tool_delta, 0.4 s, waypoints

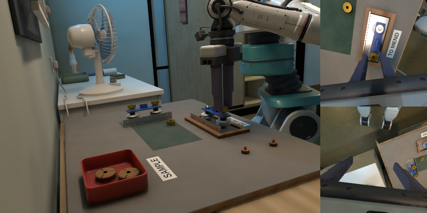R 111 -80 1179, 0 100 0, -16 0 -99, 128. L 163 186 708, 0 100 0, 75 0 67, 35. Base. Camera 273, -2 24 97, 100 8 0

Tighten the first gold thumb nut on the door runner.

R500500500 L500500500500500501465 B500500500
